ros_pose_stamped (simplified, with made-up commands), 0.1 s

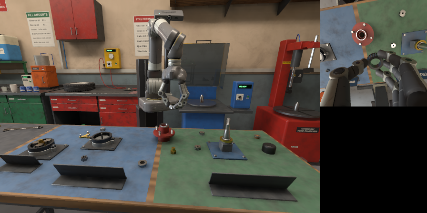R 510 -61 1086, 0 -1 -100, 60 80 -1, 40, tips 0 -27 175, 30 18 175, 0 37 179, -30 17 175. Base. Camera 1141 -370 1261, -90 34 -26, 36 93 -1
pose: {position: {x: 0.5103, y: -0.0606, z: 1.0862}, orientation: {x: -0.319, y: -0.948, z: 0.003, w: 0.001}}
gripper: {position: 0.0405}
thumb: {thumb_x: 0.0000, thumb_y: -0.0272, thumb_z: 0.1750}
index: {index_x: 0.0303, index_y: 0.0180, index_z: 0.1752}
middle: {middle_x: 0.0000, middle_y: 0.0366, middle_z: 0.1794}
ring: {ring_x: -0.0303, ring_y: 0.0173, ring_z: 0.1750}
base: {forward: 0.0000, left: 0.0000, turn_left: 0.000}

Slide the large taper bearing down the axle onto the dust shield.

pose: {position: {x: 0.5428, y: -0.0057, z: 1.0881}, orientation: {x: -0.315, y: -0.949, z: -0.001, w: 0.000}}
gripper: {position: 0.0255}
thumb: {thumb_x: 0.0000, thumb_y: -0.0120, thumb_z: 0.1699}
index: {index_x: 0.0303, index_y: 0.0170, index_z: 0.1748}
middle: {middle_x: 0.0000, middle_y: 0.0115, middle_z: 0.1724}
ring: {ring_x: -0.0303, ring_y: 0.0168, ring_z: 0.1748}
base: {forward: 0.0001, left: 0.0000, turn_left: 0.000}
